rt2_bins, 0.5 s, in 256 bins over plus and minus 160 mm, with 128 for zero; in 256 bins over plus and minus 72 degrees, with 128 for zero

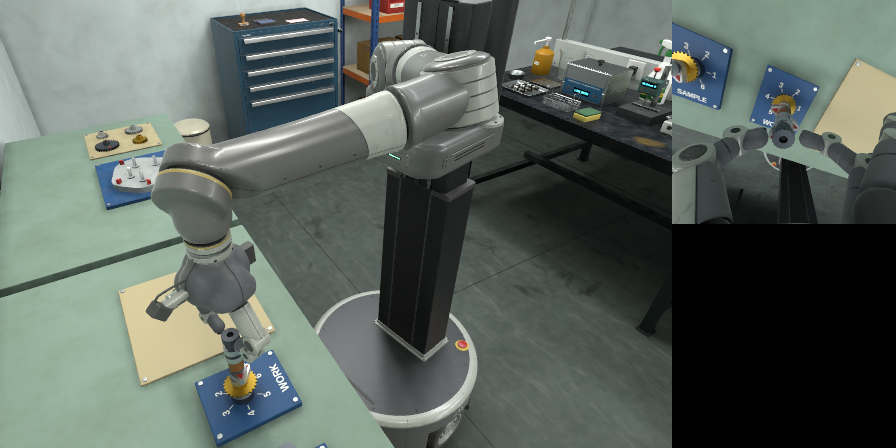R 663 214 1003, -1 0 -100, 12 -99 0, 37, tips 0 -31 157, 30 125 157, 0 29 160, -30 122 159. Base. Camera 848 678 1551, -54 -62 -58, -75 66 -1

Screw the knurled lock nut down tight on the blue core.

0 128 129 128 129 128 228 194 128 128 128 128 128 128 128 128 128 128 128 127 128 128 128
